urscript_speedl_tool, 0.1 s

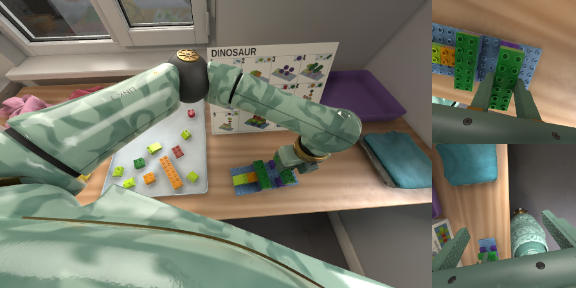R 558 152 72, 0 100 0, 24 0 -97, 110. L 217 430 154, 0 100 0, 99 0 17, 31. Base. Camera 508, 0 87 49, 100 0 0

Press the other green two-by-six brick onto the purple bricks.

speedl(in_tool([0.000, 0.000, 0.000, 0.00, 0.00, 0.00]), a=5) # right
rq_move(0) # right
speedl(in_tool([0.000, 0.000, 0.000, 0.00, 0.00, 0.00]), a=5) # left
rq_move(255) # left
set_base([0.000, 0.000, 0.00])
